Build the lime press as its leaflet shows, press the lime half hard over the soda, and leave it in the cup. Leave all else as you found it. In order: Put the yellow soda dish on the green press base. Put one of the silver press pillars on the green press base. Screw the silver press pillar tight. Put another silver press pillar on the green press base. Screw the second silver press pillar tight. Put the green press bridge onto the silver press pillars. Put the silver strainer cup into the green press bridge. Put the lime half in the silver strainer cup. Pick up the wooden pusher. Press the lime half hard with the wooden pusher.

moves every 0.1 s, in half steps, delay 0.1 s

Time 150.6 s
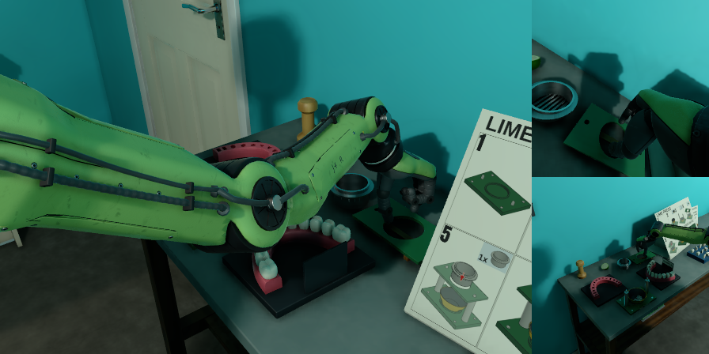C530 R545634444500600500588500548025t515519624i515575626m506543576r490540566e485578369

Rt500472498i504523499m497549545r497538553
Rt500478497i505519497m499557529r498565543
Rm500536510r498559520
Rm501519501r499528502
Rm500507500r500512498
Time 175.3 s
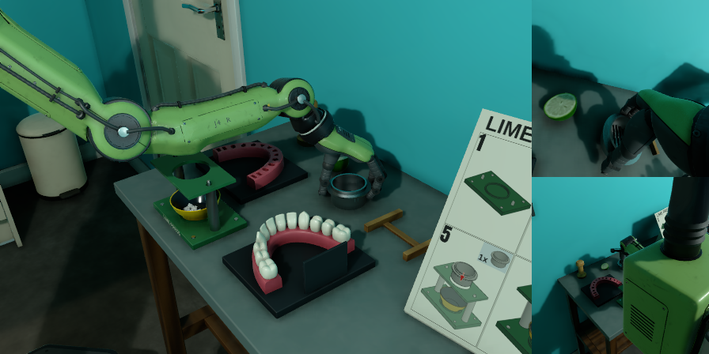C530 R528641474501600500600499500070t516495625i521579625m504580625r487577622e436589442

Rt499518502i499490499m500492499
Rt499517502r501496499
hold
Rt498517502i500490499
hold
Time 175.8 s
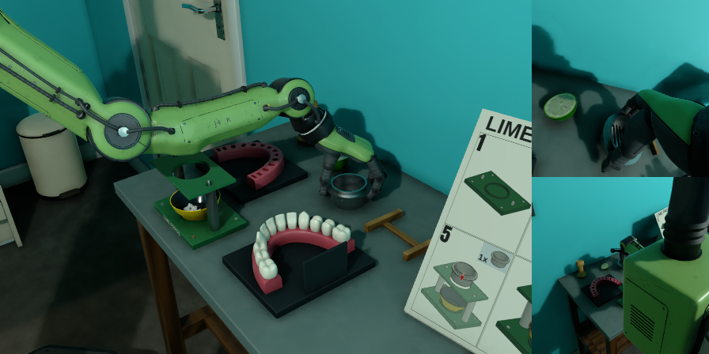C530 R528641474501600500600499500069t516495625i521578625m504580625r488576621e436589442

R498486499500502500500
R498464499500504500500
R492436499500506500500
R479416499500508500500
R461408497499508502500
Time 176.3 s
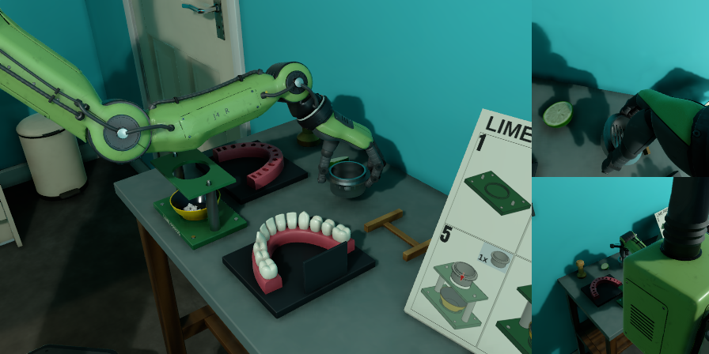C530 R527632474501600500600499496069t515495625i521578625m504580625r488576621e436589441

R441414494497508501500
R422426492
R406442491499504502500
R397458492
R393470491499500502500
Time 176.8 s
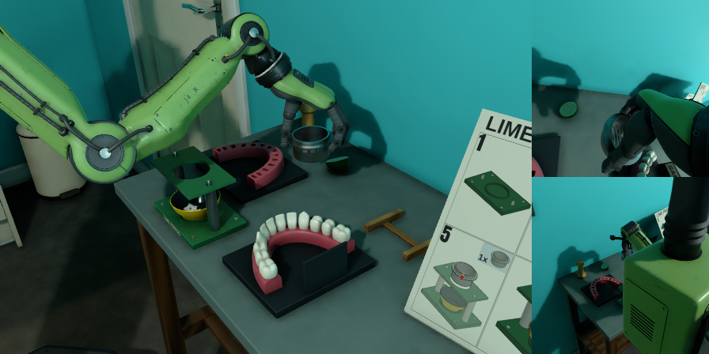C530 R508613472501600500600499491069t515495625i521578625m504580625r488576621e430593434

R391480490499496502500
R391486492499494502500
R389492491499490502500
R389498491499488502500
R389506491499484502500
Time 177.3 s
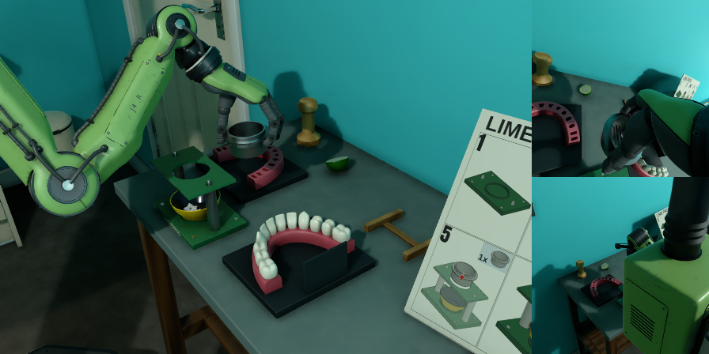C530 R480608469501600499600499496069t515495625i521578625m504580625r488576621e417601424

R393510493499480502500
R411516495499480502500
R437524498499484502500t497517502m501493499r500497500
R464524500499488502500
R483516500
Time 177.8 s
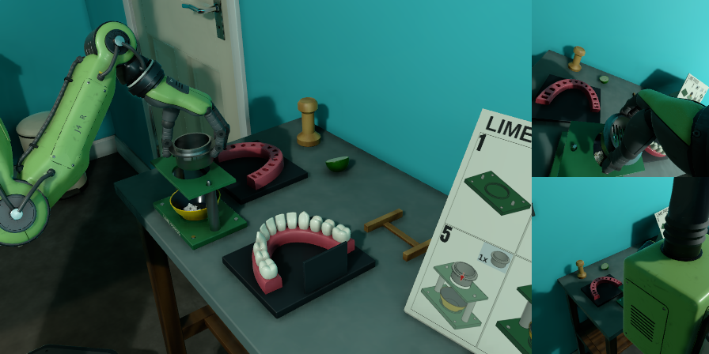C530 R459612467501600499599499511069t515495625i521578625m504580625r487576622e400606415

R493508502
hold
hold
Rt500517502i499492499
hold
hold
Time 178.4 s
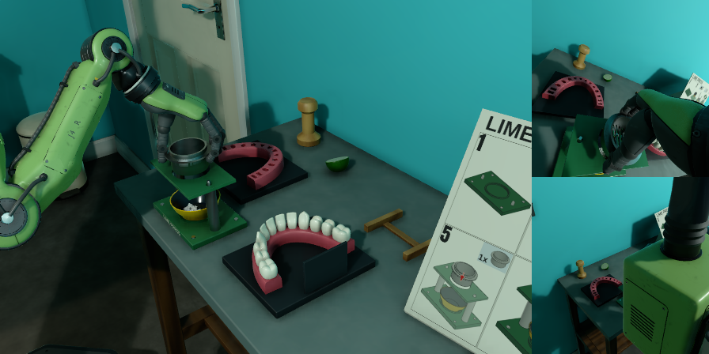C530 R457614467500600499599500513069t514495625i521578625m504580625r487577622e397606414

R500500500500498500500
R499502502
R499506502500496500500
R499506502498496499500
R500506500
